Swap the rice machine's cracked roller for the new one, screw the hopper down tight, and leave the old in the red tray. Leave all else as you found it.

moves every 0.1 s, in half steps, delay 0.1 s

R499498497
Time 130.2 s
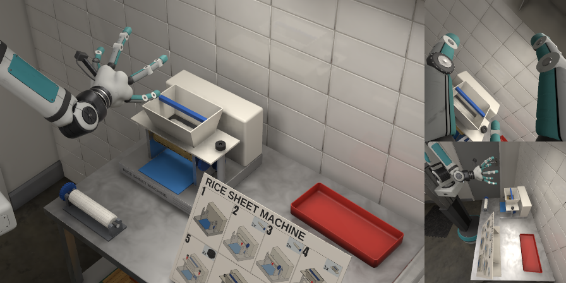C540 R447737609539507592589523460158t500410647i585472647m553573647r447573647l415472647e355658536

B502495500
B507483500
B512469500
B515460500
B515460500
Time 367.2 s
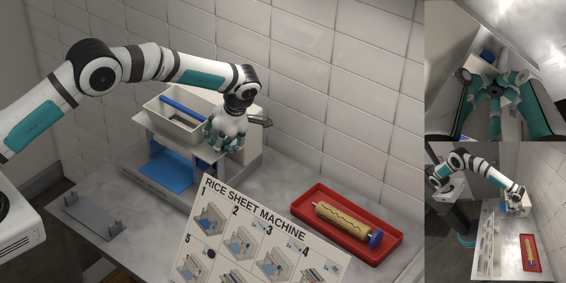C540 R500807618477595521416491446029t500480645i519493645m513518647r486520648l478494648e433705561

R502494494524438492500t500498500i501499500m501502500r499502500l498499500
R503490492531418487500t500494501i505498501m503505500r497505500l495498500
R503490492531410482500i506498501r497503499
R501492496532406478500r498502499l497498500
R501496498531404475500r500500499
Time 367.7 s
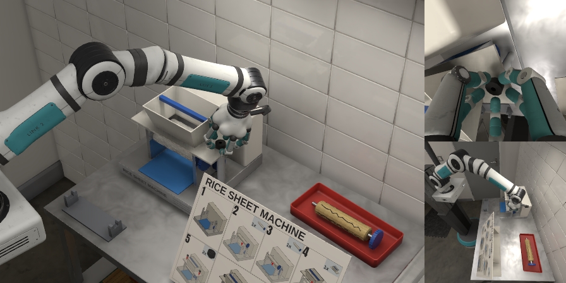C540 R500806617471592525468516407039t500473646i524491646m516522647r483523648l473492647e435707559

R499498497531404472500l500500499
R499498497531404472500
R499498497532404473500
R498498499532402473500
R498498499531402472500
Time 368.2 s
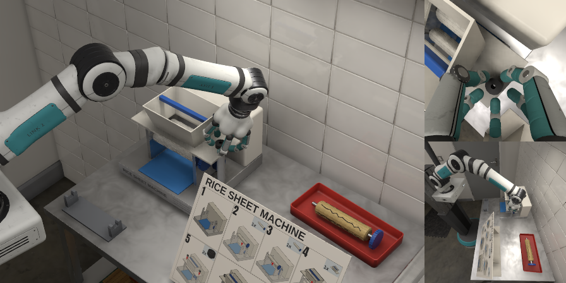C540 R501806617471592526551538423040t500473646i526491646m517523647r483523647l473492646e435707559

R498498499531404472500
R498498496531404472500
R498498496531404472500
R499498497531402472500
R498498499531402472500
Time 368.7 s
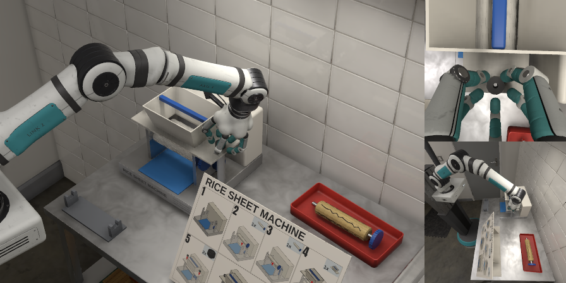C540 R500806617471592526596528507040t500473646i526491646m517523647r483523647l473492646e435706559

R498498499531404472500
R498498499531404472500
R499498497531402472500
R499498497531402472500
R498498499531404472500
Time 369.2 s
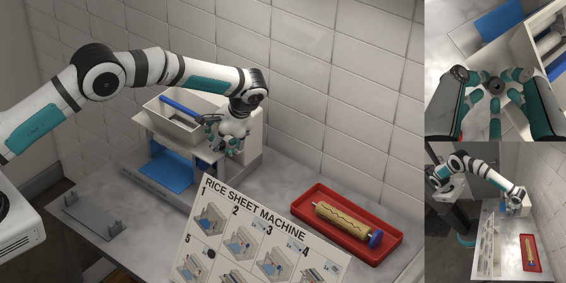C540 R501806617471592526551492586040t500473646i526491646m517523647r483523647l473492646e435707559

R498498499531404472500
R497500498529402471500
R496502499527402470500
R493504503524404471500
R493508503524402471500
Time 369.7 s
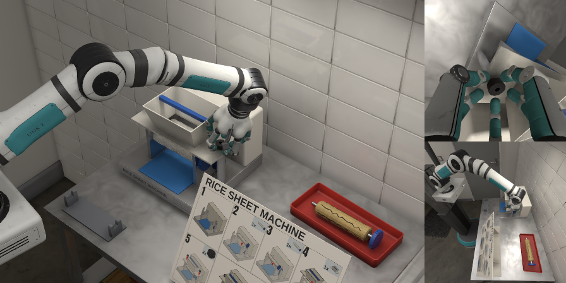C540 R500806617472593525458465584040t500473646i526491646m517523647r483523647l473492646e435706559

R494508501519416475500
R496504499510456485500
hold
hold
hold
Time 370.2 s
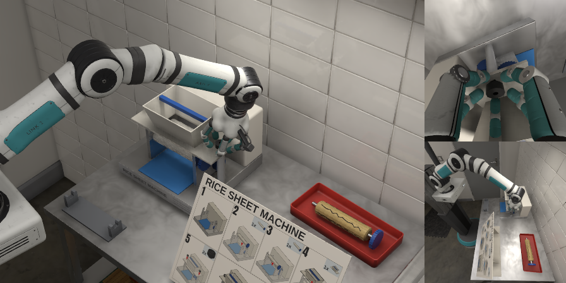C540 R499808618475594522415467542040t500473646i526491646m517523647r483523647l473492646e434705560

hold
Rt500501500i499501500m498498499r502497499l501500500
Rt500504500i496502500m496495499r504495499l504501500
hold
Rt500504500i496502500m497496500r503496500l504501500
Rt500504500i496501500m498496500r502496500l505501500
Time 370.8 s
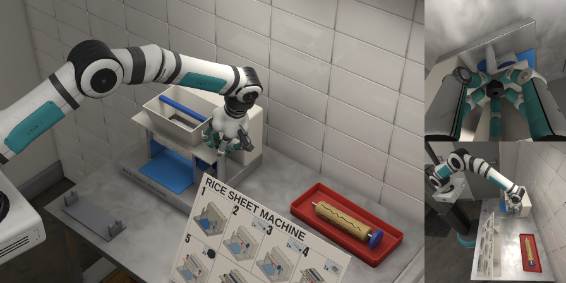C540 R499808618475594522415467542031t500476646i523493646m513519646r486519647l476493646e434705560

Rt500499500i496501500m498496500r499500500
R498498499t500499500i495501500m501500500l505501500
Rt500501499i499500500m499499499r501498499l501500500
Rt500505498i495502497m496495497r505494497l505502497
Rt500508497i491503495m493491495r507490495l509503495
R498498499499506502500t500508497
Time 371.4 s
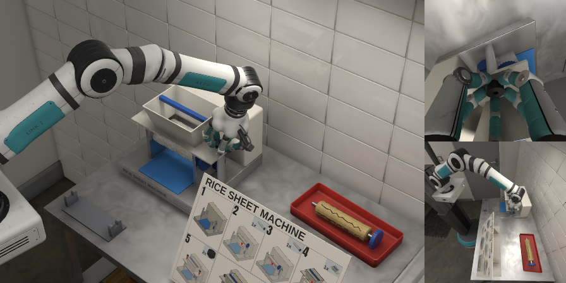C540 R500808618475594522415467542029t500477646i520494647m513517647r487518647l480493646e434705560

R498498499489540509500
R498498499480574515500r506492496
R498496499475590519500
R498496499474594521500
R497498501474596521500i491504495m491493495r503492496l507500497
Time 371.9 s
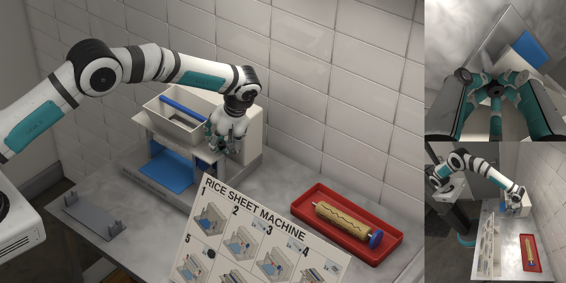C540 R500808618476595521464471589029t500475647i520493647m515516647r490518646l482495645e433705561

R496498499476598522500r501492497l505499498
R493496500477600523500t500512495m488492494r500494498l502497500
R489496502478602526500t500514495m488491494r503494497l504501499
R484496506478604526500t500513495m485490493l503502499
R494498501476604525500r508498498l505504497
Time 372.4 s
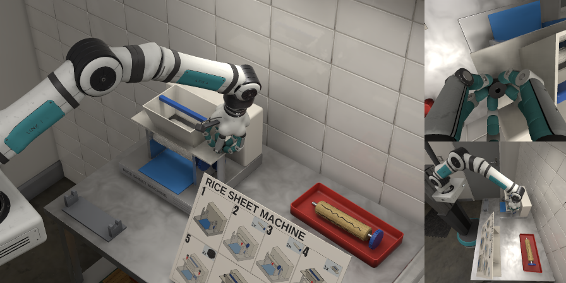C540 R500808618477595521547492588025t500480646i521492647m516516648r485512645l483493645e433704561

R496498502476602525500i490504495m491493495
R496498502476600525500l507503496
R496498502477600523500i491505495m492494496l508503496
R498500503477600523500
R498500503477600523500i491506495m492496497l509502496
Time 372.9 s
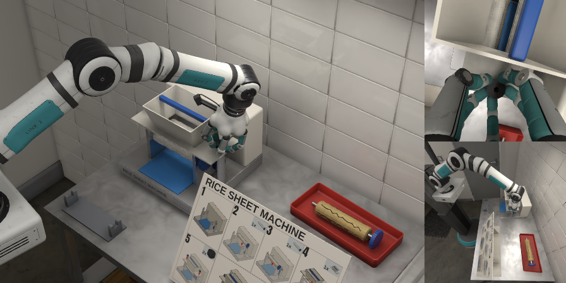C540 R500808617477595521597521510025t500479646i521491647m515515647r485512645l482494646e433704561

R498500503477600523500
R498500503477600523500
R499500502476600525500i494505497m494497498r509497497l511501494
R498500503474600524500t499507496m494499499
R498500503473600523500
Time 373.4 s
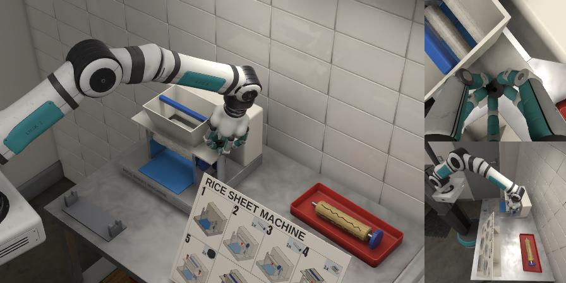C540 R500808618476595522557532424025t500478647i519491647m515514645r485513646l481493646e433705560

R497500501474600521500t499508496i496505498m495500500r508495496l511500494
R497500501474600521500t499506497m494499499r508492494
R498502499474600524500
R498502499476598525500t499506497r507491494l513501494
R498502499477598523500t499506497i497503499l511500495
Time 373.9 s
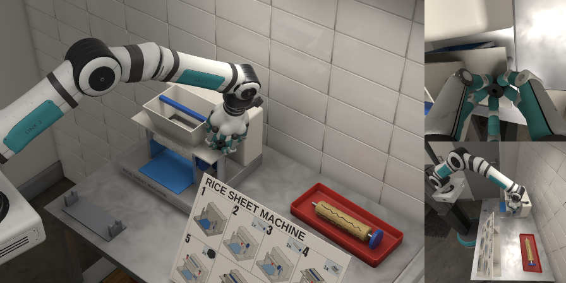C540 R500807618477595521465512407026t500480646i519493646m514515646r485515647l480493646e433704561

R496502499473600523500
R496502499478582519500t499504498m494497498r507490494l511501494
R497504498491540511500t499504498m494496498r508489493l513502493
R497504498498510503500t499504499l511502494
hold
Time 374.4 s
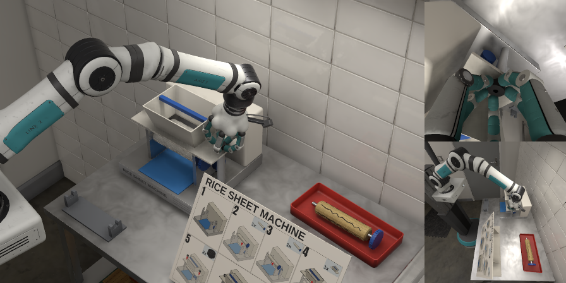C540 R500807618477595521415491448026t500481645i520494646m514517647r485515647l482493646e433704561

hold
Rt499502499i498501499m497497498r504494496l506501497
R495504497502496501500t500500499i499500500m499500500r500499500l501500500
R497504498503494502500t500499500i501500500m500501500r500501500l499500500
R497502498504488501500m500501500r500501500l499500500
R499498494515460496500t500499500i501500500m501501500r500501500
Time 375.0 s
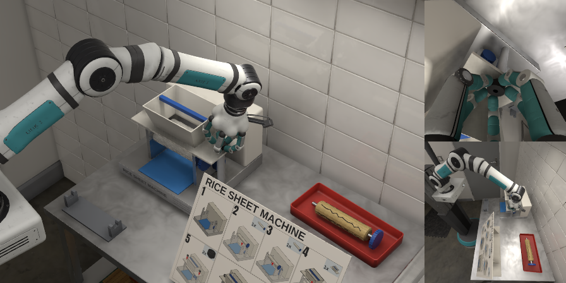C540 R500807618476595522416491446028t500480645i521494646m515518648r484516647l480493646e433705561

R503492492526428491500t500499500i501499500m501501500r500501500l499500500
R504490491532414485500t500495500i504497500m503504500r498504500l496498500
R503492492532410481500t500494500i505498500m502505499r498506499l494498500
R501494496532406478500t500495501m501504499r499505500
R499498497531404475500i502499501m500502499r500503500
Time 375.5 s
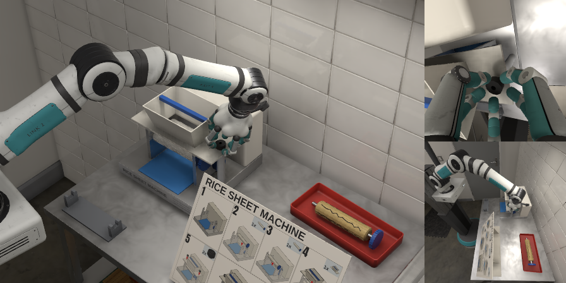C540 R501806617471592526473518405037t500474645i525492646m517522647r482520646l476492646e435706559

R499498497531404472500t500499501
R499498497531404472500r501501500
R498498499531402472500t500499500
R498498499532402473500l499500501
R498498499532404473500
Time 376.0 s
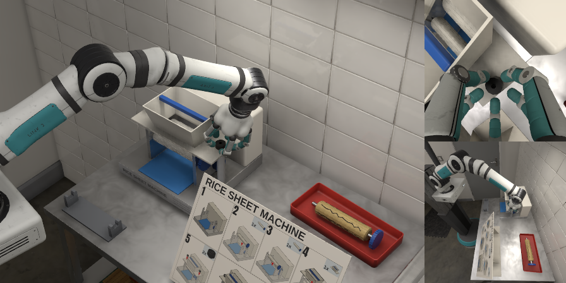C540 R501806617471592526563539433040t500472646i526492647m517523647r483522647l474491646e435707559

R499498497531404472500
R499498497531402472500
R497498498531402472500
R497498498531404472500
R498498499531404472500
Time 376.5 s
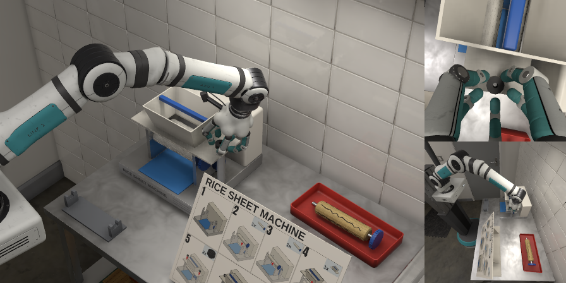C540 R501806617471592526594523523040t500472646i526492647m517523647r484522647l473491647e435707559

R499498497531404472500
R499498497531402472500
R499498497531402472500
R498498499529404474500
R498498499529404474500
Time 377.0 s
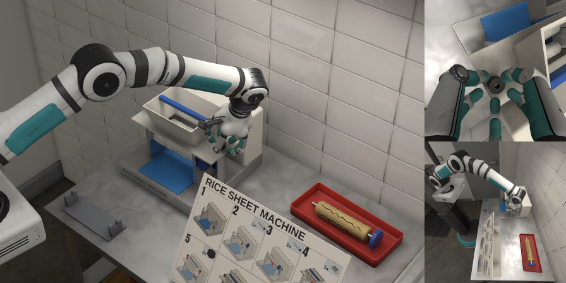C540 R501806617471592526529483594040t500472646i526492647m517523647r484522647l473491647e435707559

R498498499532402473500
R497500498531402472500
R496502499527404470500
R493506503526404469500
R492508504526402469500
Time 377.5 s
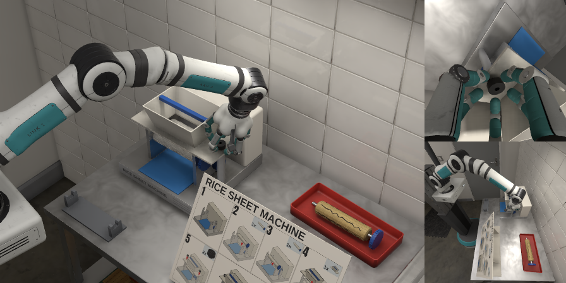C540 R500807617472593524438464569040t500472646i526492647m517523647r484522647l473491647e434706560

R494506501517428478500
R498502499507468490500
hold
hold
R497498498i499500500l501501500
Rt500503500i496501500m497497500r502497500l504502500
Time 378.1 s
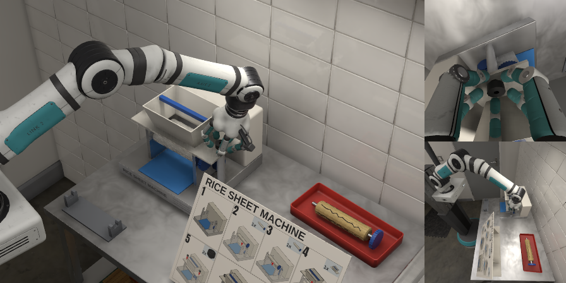C540 R500808618474594522415467542040t500472646i526492647m517523647r484522647l473491647e434706560

Rt500504500i495502500m497496500r503496500l506502500
Rt500504500i495502500m497496500l506502500
Rt500504500i494502499m497496500r503496500l506502499
Rt500504500i494502499m497496500r503496500l506502499
Rt500500501i499500500m497496500r501500500l506502500
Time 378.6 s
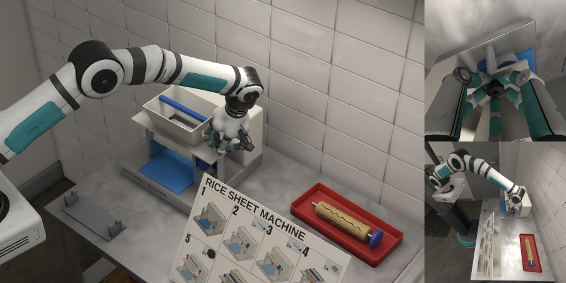C540 R500808618474594522416467542030t500477647i521494647m513518647r486519647l480494647e434706560

R498498499t500502499i496501498m498497498r502497498l503501498
Rt500505497i491502495m495494495r505493495l508502495
Rt500506497i490503495m495493495r505492496
Rr505493496
R498498499494524506500l508502496
R496498499482564512500t500507497m494493496r506492496l509503496
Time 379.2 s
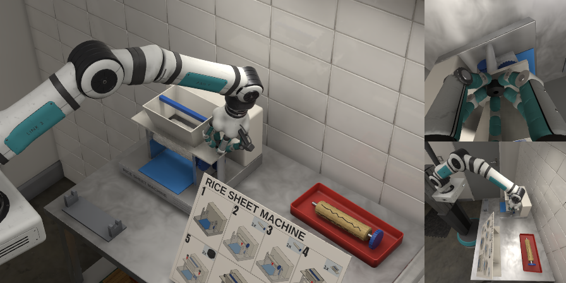C540 R500808618474594522419467549028t500478646i520494647m513517646r487518646l481494646e434706560

R496498499476588518500t500506497i490503495l509502496
R496498499475594519500i490504495
R496498499474594521500i490505495r504493497
R497498498474596524500
R496498499474598524500m491495495r502494497l509500496
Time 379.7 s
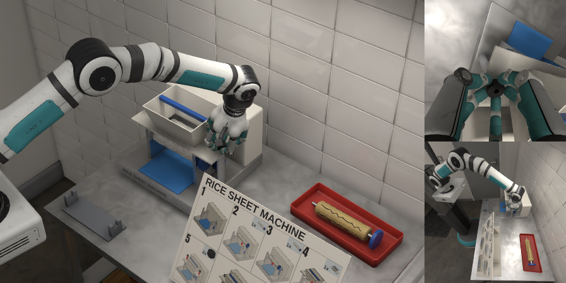C540 R500808618477595521485475596026t500478646i520492647m515516647r489517646l481495646e433704561

R496498499474600524500
R496500499476600522500i489506494m490495495
R497500498476598522500
R496500499476598525500i490507494m491496496r501496499l509499497
R496500499476600525500
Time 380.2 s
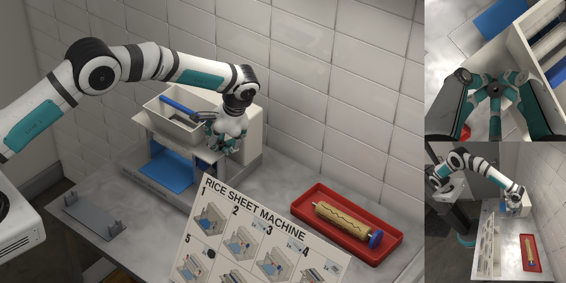C540 R500808618478595521572502569025t500478646i520493647m513516646r489516645l481494646e432704561

R496502499476600525500i488506493l510499496
R496502499476598525500
R496502499476598525500i489503494m494496497l511501495
R496502499476600525500r504498499l511502495
R496504499474600524500
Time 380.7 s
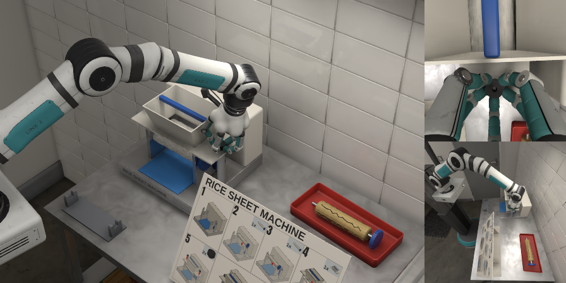C540 R500807618477595521594527480025t500478646i520494646m511516645r487515645l480492647e433704561

R496504499476600522500m496497498r505497499l511503494
R494504501476600522500i489503495l511504494
R493504503473600523500
R494504501473600523500m496498499r504496498
R494504501474600524500r504494497l512503494
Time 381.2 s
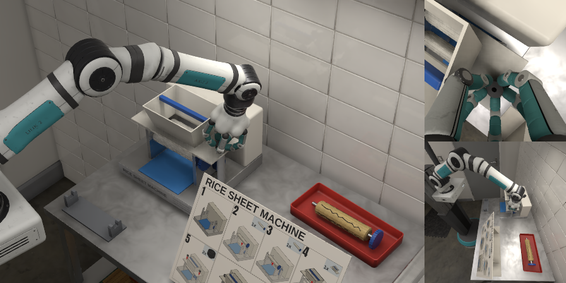C540 R500807618476595521529528409024t500480645i518494646m512515644r488518647l480493647e433705561

R494506501474598524500t500503499m495498499r504492496l513503494
R493506500474598524500l511502495
R493506500476600522500i492503496m494497498r504491495
R493508500474600524500r505490495l506502497
R493508500476592522500t500502499m494496497
